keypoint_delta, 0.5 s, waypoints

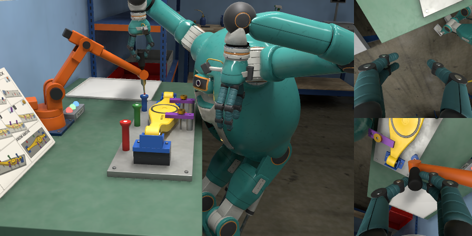R -137 267 1473, 6 99 13, -89 11 -44, 17, tips 0 -15 145, 12 20 146, -12 18 146. L 139 297 822, 0 100 1, 46 -1 89, 59, tips 0 39 145, 12 -38 147, -12 -38 147. Base. Camera 1330, 1 34 94, 100 -3 0

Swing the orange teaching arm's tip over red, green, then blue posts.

R504504502484501493510497506t500522488i500475490m500481493 L501500500502499505498499497t500501500i500499500m500500500
